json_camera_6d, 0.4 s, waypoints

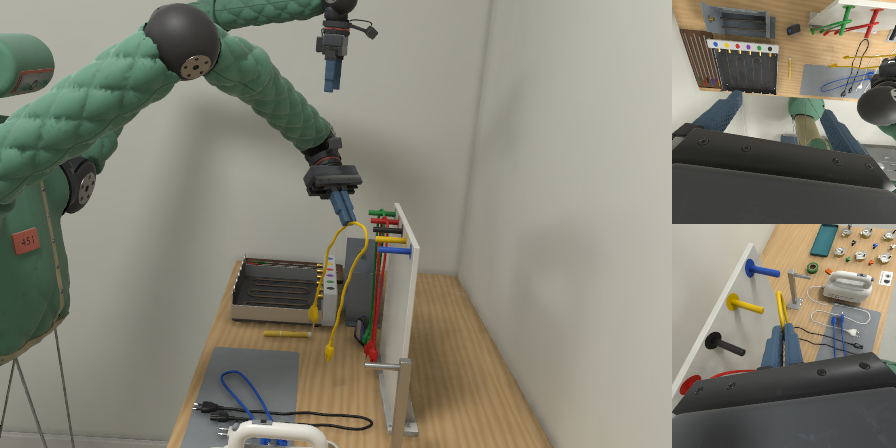R 24 -11 1521, 33 84 -43, -85 6 -52, 5. L -9 -335 1800, -8 97 24, -13 23 -96, 110. Camera 760, 8 -97 -25
{"right": {"position": [0.024, -0.011, 1.521], "rotation": [0.415, -0.537, -0.734, -0.849, 0.061, -0.525], "gripper": 0.005}, "left": {"position": [-0.009, -0.335, 1.800], "rotation": [0.988, 0.111, -0.108, -0.132, 0.232, -0.964], "gripper": 0.110}}

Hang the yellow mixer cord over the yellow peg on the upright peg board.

{"right": {"position": [0.045, -0.007, 1.526], "rotation": [0.415, -0.536, -0.735, -0.849, 0.061, -0.525], "gripper": 0.000}, "left": {"position": [-0.009, -0.335, 1.800], "rotation": [0.988, 0.110, -0.109, -0.132, 0.233, -0.964], "gripper": 0.110}}
